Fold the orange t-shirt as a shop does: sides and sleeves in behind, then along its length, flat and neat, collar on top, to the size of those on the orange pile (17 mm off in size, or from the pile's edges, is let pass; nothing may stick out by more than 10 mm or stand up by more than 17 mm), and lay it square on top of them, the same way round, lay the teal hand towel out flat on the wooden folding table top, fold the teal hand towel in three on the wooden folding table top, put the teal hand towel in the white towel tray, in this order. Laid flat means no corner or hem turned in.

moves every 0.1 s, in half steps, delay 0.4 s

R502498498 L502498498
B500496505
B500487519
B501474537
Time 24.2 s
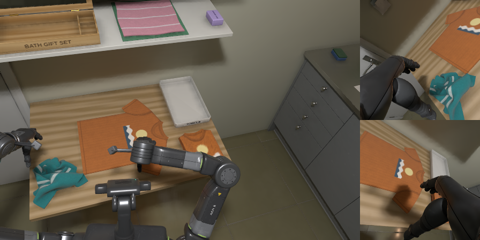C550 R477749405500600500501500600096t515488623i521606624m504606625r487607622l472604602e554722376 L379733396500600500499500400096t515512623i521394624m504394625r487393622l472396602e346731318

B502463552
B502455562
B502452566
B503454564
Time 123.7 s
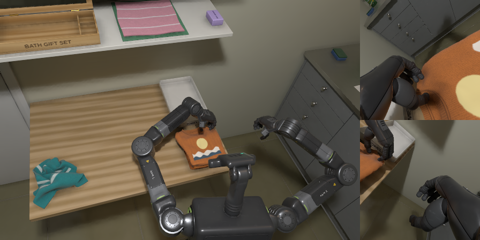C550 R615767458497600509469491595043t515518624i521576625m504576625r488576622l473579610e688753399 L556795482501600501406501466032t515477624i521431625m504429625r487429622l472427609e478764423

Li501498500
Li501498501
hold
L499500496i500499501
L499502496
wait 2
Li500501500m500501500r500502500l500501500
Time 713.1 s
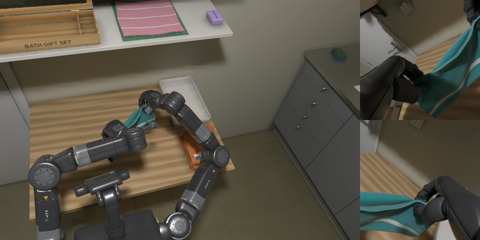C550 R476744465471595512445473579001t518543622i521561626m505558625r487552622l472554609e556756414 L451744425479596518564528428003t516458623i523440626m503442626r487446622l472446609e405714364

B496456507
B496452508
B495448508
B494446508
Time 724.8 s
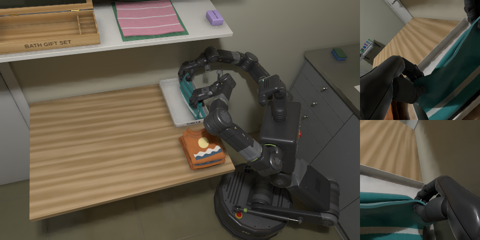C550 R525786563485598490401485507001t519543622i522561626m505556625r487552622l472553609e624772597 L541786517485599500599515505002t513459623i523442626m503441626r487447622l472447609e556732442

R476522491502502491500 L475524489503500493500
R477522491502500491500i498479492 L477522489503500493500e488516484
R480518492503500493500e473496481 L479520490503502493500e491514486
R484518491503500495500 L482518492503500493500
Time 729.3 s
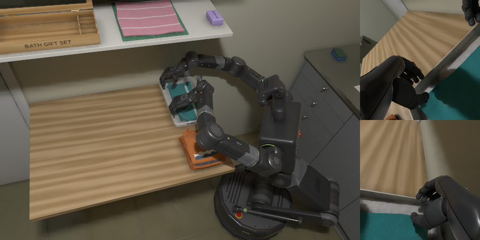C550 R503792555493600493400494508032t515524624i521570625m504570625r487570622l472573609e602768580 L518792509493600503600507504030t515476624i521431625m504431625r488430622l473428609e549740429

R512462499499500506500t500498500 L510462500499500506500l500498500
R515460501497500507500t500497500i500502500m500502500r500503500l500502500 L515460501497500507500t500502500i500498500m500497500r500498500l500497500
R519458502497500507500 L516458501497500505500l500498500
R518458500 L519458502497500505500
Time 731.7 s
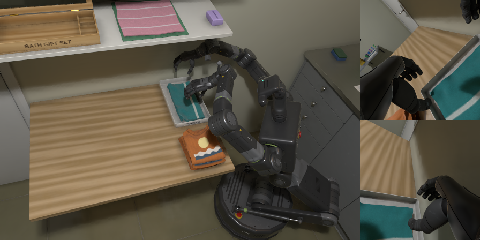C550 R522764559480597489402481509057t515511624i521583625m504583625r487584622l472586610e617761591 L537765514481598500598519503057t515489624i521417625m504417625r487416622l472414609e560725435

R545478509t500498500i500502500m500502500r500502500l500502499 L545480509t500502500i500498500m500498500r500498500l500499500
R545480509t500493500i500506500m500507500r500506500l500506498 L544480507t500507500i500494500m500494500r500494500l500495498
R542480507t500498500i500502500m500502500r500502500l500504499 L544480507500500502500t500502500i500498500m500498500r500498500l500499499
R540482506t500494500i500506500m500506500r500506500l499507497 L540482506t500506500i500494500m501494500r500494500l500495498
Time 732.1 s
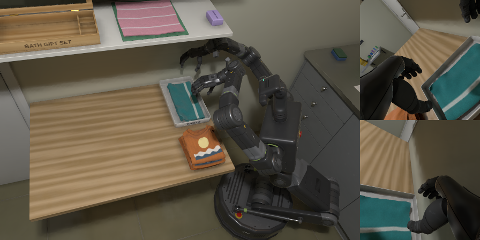C550 R532760561479597489402480509067t515506624i521588625m504588625r488589622l472591609e624760595 L546760516479598499598521503067t515494624i521412625m504412625r487411622l472409609e564720439

R536484506500500502500t500498500i500503500m501502500r500503500l500504499 L536484506t500502500i500498500m501497500r500498500l500497499
R532486505t500495500i500505500m501505500r500505500l500505498 L532486505t500505500i500496500m500495500r500495499l500494497
R528488504m500503500 L528490504
R516492501 L517492502r500498500
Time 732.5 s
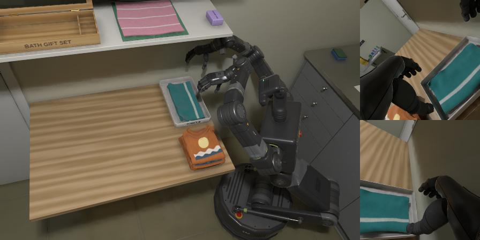C550 R540756563479597489402480509078t515500624i521593626m503593626r488594622l473594607e630759598 L555756518479598499598522503078t515500624i521407626m504407625r487406622l472407608e568718442

R508496498 Ll500500501
Ll499500500
hold
Ll500499500
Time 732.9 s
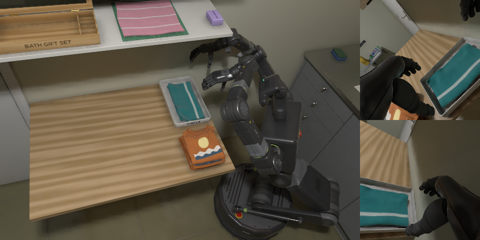C550 R546754565478597489403479509089t515495624i521599626m504598626r488599622l472599605e634760600 L561754520478598499598522503088t515505624i521402626m504402625r487401621l472401605e571716445

L501500494t500496501i500501500m500501500r500501500l500498499
L497504488502500498500t500492501i499504500m500502500e496500491
L495510485t500499500i499500500m500501500r500502500l500501500
L492514483503500495500t500492501i500504501m500503500
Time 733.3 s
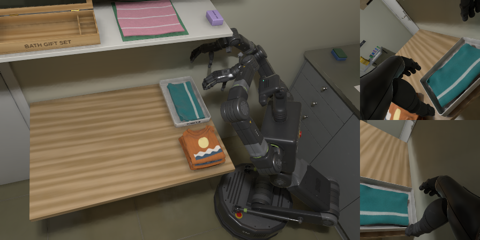C550 R546754565478597489403479509089t515495624i521599626m504598626r488599622l472599605e635760600 L561754520478598499598522503089t515505624i521402626m504401625r487401622l472404607e572716445

L492516483503500495500t500501499i500502500l500498499
L490518482503500495500t500496500r500503500l500501501
L490520482503500495500t501489500i500506500m500504500r500504500l500504502
L488522482503500493500t500500499i500501499m500503500
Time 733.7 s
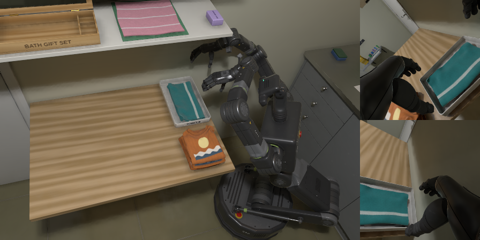C550 R546754565478597489403479509089t515495624i521599626m504598626r488599622l472599605e635760600 L560756518480598499598520503083t515501625i521403626m504403625r487403622l472403606e571716444

L486526485505502493500t500496500i500503500m500503500r500504500l500504502
L484528485505502493500t500504499i500500499m500502500r500502500
L483532485505500493500t500499500i500501500m500501500r500504500l500503501
L479532488504498491500t500491500i500505500m500503500
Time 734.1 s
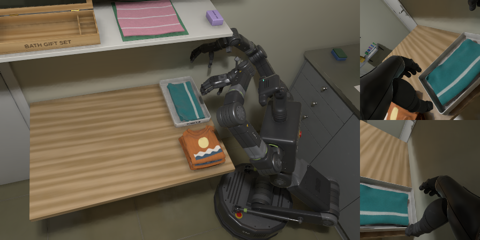C550 R546754565478597489403479509089t515495624i521599626m504598626r488599622l472599605e635760600 L558760515483599501598517504069t515492625i521409626m504407625r487406622l472405607e567718440

L477538491504498489500t500498500i500503500m500504500r500504500l500503501
L472542494503496487500t500493500i500506500m500503500e475528489
L471548498502496483500t500503500i500501500m500502500l500503500e474532493
L468552503504494483500t500502500m500503500r500502500e472536496
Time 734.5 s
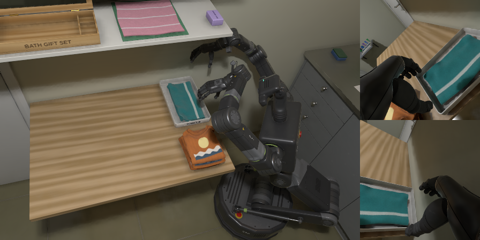C550 R546754565478597489403479509089t515495624i521599626m504598626r488599622l472599605e635760600 L555766513488599504599512503069t515494625i521410625m504409625r487410622l472409609e563722436

L466552505504494483500t500501500i500501500m500501500r500503500l500502500
L467554507504494483500t500494499i500504500
L469552507504496483500t500499500i500502500m500502500l500502500
L473550506505496485500t500496500i500503500m500503500r500501500
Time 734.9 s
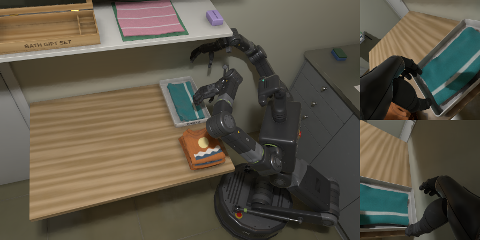C550 R546754565478597489403479509089t515495624i521599626m504598626r488599622l472599605e635760600 L550775513498600506600502506060t515489625i521415625m504413625r487413622l472413609e558727434

L478546505502498489500t500502500i500499500
L483544506i500499500
L487540505
L487534505
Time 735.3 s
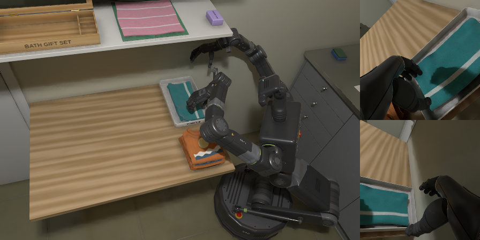C550 R546754565478597489403479509089t515495624i521599626m504598626r488599622l472599605e635760600 L544786514509599509599490509056t515488624i521418625m504415625r487416622l472415609e552735434

L488524501e495512503
L486512493502498500500e496506493
L484504485
L481502478
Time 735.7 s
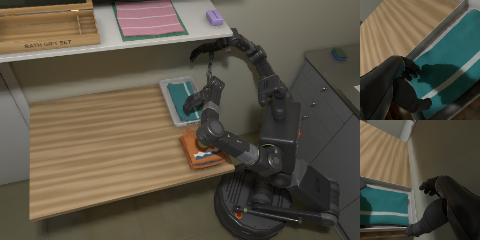C550 R546754565478597489403479509089t515495624i521599626m504598626r488599622l472599605e635760600 L540794516513599509599486510057t515489624i521417625m504417625r488416622l472415609e549741434

L481498478
L483496477
L486500481
L486498483
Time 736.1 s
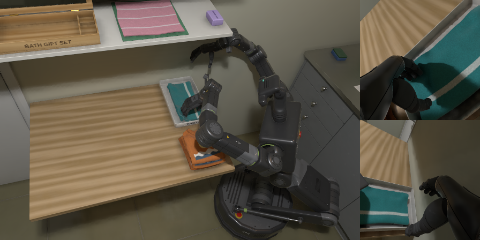C550 R546755565478597489403479509089t515495624i521599626m504598626r488599622l472599605e635760600 L537797515513599510598486511057t515489624i521417625m504417625r488416622l472415609e548743433

L487498486
L487498488
L490498490
L490498490
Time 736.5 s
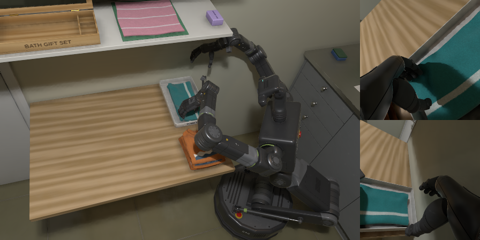C550 R546754565478597489403479509089t515495624i521599626m504598626r488599622l472599605e635760600 L534797511513599510598486511057t515489624i521417625m504417625r488416622l472415609e547743429

hold
L497498495
hold
hold
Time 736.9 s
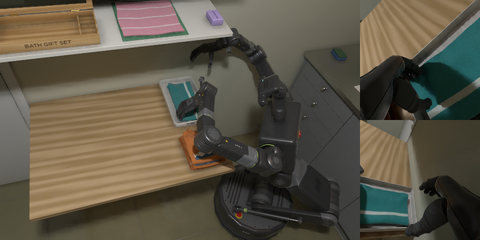C550 R546754565478597489403479509089t515495624i521599626m504598626r488599622l472599605e635760600 L531797509513599510598486511057t515489624i521417625m504417625r488416622l472415609e547744427

hold
L502500498
L502502498
L502506498
L502506500
L502506500
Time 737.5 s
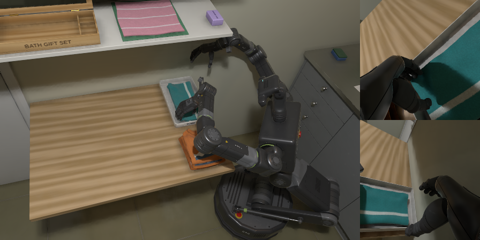C550 R546754565478597489403479509089t515495624i521599626m504598626r488599622l472599605e635760600 L530797509513599510598486511057t515489624i521417625m504417625r488416622l472415609e546744426

L502506500500502500500
L502508498
L502508498
L502506498m500501500
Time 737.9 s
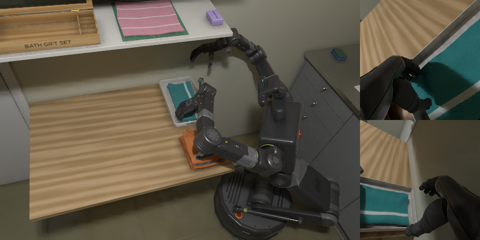C550 R546754565478597489403479509089t515495624i521599626m504598626r488599622l472599605e635760600 L530799509513599510598486511057t515489624i521417625m504417625r488416622l472415609e546745426

L502496498
hold
hold
hold
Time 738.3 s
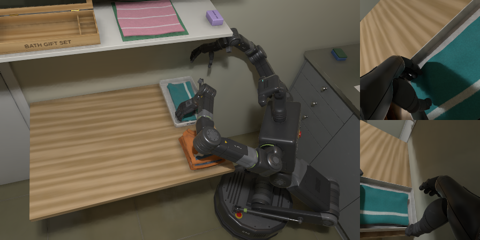C550 R546754565478597489403479509089t515495624i521599626m504598626r488599622l472599605e635760600 L530800509513599510599486510057t515489624i521417625m504417625r488416622l472415609e546745427

hold
Li501500500
L502496498
L502490498
L502482498
L503476497
L503470497i499500500
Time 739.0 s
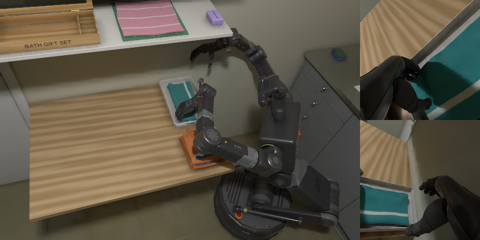C550 R546754565478597489403479509089t515495624i521599626m504598626r488599622l472599605e635760600 L530800509513599510599486510057t515489624i521417625m504417625r488416622l472415609e546745427

L503468497
L503464497
L504460499500498500500
L508456500499500504500t500503500i500498500m500497500r500498500l500497500
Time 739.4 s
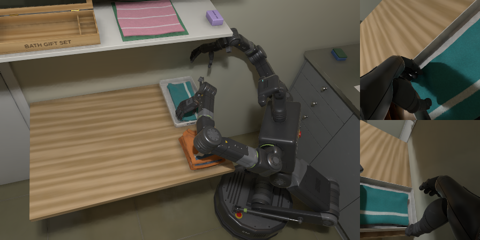C550 R546754565478597489403479509089t515495624i521599626m504598626r488599622l472599605e635760600 L531797509513599510599486510057t515489624i522417625m504417625r488416622l472415609e546744426

L514454499498502509500
L524448499497504513500t500505500i500496500m500495500r500496500l500496500e518466508
L534444499497504515500i500496500l501498500e524458507
L545442499497504515500t500504500i500496500m500496500r500496500l501497500
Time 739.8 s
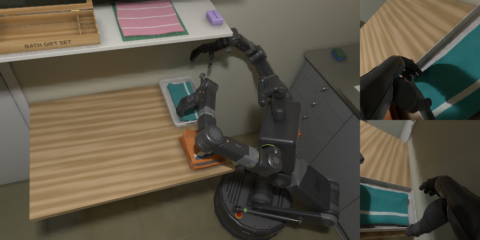C550 R546754565478597489403479509089t515495624i521599626m504598626r488599622l472599605e635760600 L531790509513599510598486510057t515489624i521417625m504417625r488416622l472415609e547742426

L551442499497504515500t500504500i500496500m500496500r500496500l500497499
L552442503495504515500t500504500i500496500m500496500r500496500l500497499
L552444505495504515500t500504500i500496500m500496500r500496500l500496498
L549450508495502515500t500504500i500496500m500497500r500496500l500496498
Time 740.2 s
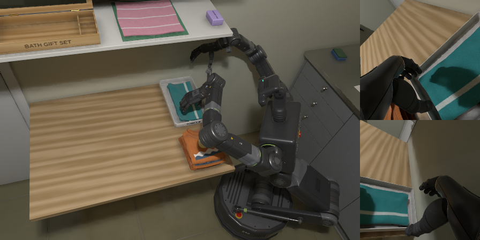C550 R546754565478597489403479509089t515495624i521599626m504598626r488599622l472599605e635760600 L536780509504600508600495508066t515494624i521413625m504412625r487412622l472410609e551735428

L545454509497502513500t500504500i500496500m500496500r500496500l500495498
L539460510497502513500t500504500i500496500m500496500r500496500l499494498
L537462512496502511500t500504500i500496500m500496500r500496500l499494498
L536466513494500511500t500504500i500496500m500496500r500496500l499496498
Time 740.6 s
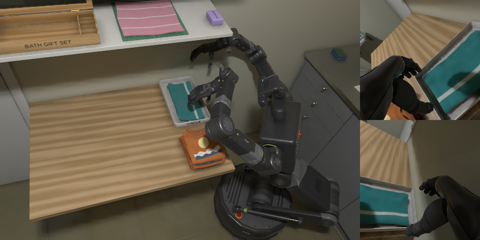C550 R546754565478597489403479509089t515495624i521599626m504598626r488599622l472599605e635760600 L545769510494600505600506506076t515499624i521408625m504407625r487407622l473408608e557728431

L534470513494500510500
L529474512496500509500t500503500i500498500m500497500r500497500l500497499
L525478511498500509500
L520482508499500506500i500499500
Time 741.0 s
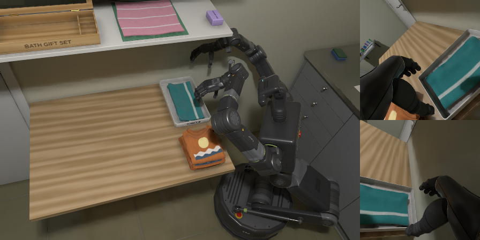C550 R546754565478597489403479509089t515495624i521599626m504598626r488599622l472599605e635760600 L552762513486599502599514504087t515504624i521402625m504403625r487402622l472402606e562722435

Le514490507
hold
hold
hold
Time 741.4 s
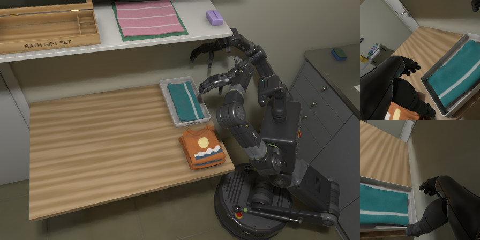C550 R546754565478597489403479509089t515495624i521599626m504598626r488599622l472599605e635760600 L557757515480598499598520504093t515508624i521399625m504399625r487399622l472400605e567718440

hold
hold
hold
hold
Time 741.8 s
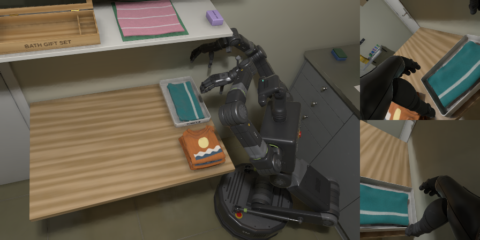C550 R546754565478597489403479509089t515495624i521599626m504598626r488599622l472599605e635760600 L558757516479598499598521504094t515508624i521399625m504399625r487398622l472401605e569717441

hold
hold
hold
hold
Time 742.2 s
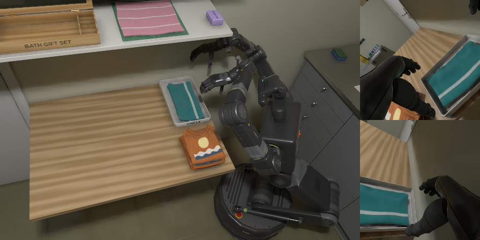C550 R546754565478597489403479509089t515495624i521599626m504598626r488599622l472599605e635760600 L558757516479598499598521504094t515508624i521399625m504399625r487398622l472401605e569717441

hold
hold
hold
hold
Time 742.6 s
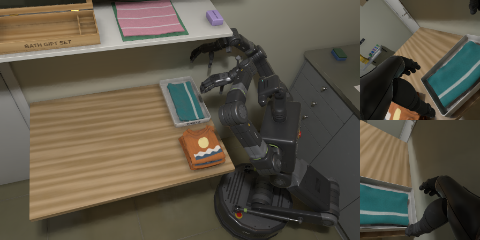C550 R546754565478597489403479509089t515495624i521599626m504598626r488599622l472599605e635760600 L558757516479598499598521504094t515508624i521399625m504399625r487398622l472401605e569717441

done
